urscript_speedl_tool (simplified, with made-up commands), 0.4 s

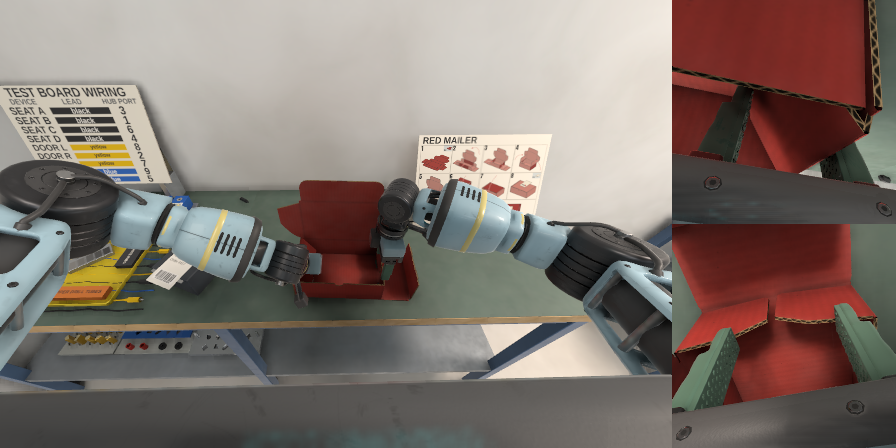R 124 511 371, -1 100 -1, -1 -1 -100, 72. L -87 546 391, 3 83 56, -100 1 5, 45. Base. Head -1 45. Camera 589, 0 70 71, 100 0 0

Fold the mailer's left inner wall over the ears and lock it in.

right: speedl(in_tool([0.000, 0.000, 0.000, 0.00, 0.00, 0.00]), a=5)
right: rq_move(87)
left: speedl(in_tool([0.001, 0.006, 0.001, 0.00, -0.01, 0.01]), a=5)
left: rq_move(235)
set_base([0.000, 0.000, 0.000])
set_head([0.00, 0.00])
